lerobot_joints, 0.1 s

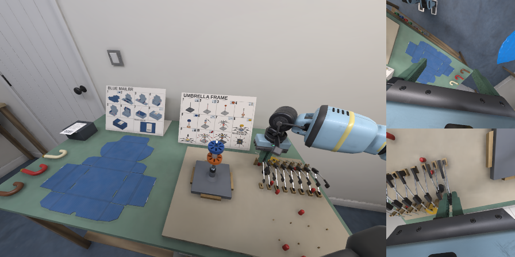R joints 115 66 -97 101 -91 83 -123, 486 -391 922, 0 1 -100, 37 93 1, 8. L joints 24 129 22 87 130 -108 12, 369 467 1291, 0 0 -100, 0 100 0, 110. Torso joints 431. Base. Head -12 36. Camera 186 -18 1357, 79 -17 -59, -21 -98 0
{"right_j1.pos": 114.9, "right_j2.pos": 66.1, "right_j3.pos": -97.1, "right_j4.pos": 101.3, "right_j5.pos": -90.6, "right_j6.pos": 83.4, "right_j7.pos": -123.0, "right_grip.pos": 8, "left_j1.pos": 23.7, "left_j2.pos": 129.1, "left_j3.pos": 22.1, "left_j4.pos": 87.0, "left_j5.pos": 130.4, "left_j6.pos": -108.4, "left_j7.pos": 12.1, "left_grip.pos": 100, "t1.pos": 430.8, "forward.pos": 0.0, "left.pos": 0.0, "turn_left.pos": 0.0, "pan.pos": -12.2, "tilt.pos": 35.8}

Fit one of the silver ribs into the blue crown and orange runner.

{"right_j1.pos": 115.1, "right_j2.pos": 66.1, "right_j3.pos": -96.9, "right_j4.pos": 101.4, "right_j5.pos": -90.4, "right_j6.pos": 83.8, "right_j7.pos": -123.0, "right_grip.pos": 0, "left_j1.pos": 23.6, "left_j2.pos": 129.1, "left_j3.pos": 22.1, "left_j4.pos": 87.0, "left_j5.pos": 130.4, "left_j6.pos": -108.4, "left_j7.pos": 12.1, "left_grip.pos": 100, "t1.pos": 430.7, "forward.pos": 0.0, "left.pos": 0.0, "turn_left.pos": 0.0, "pan.pos": -12.2, "tilt.pos": 35.8}
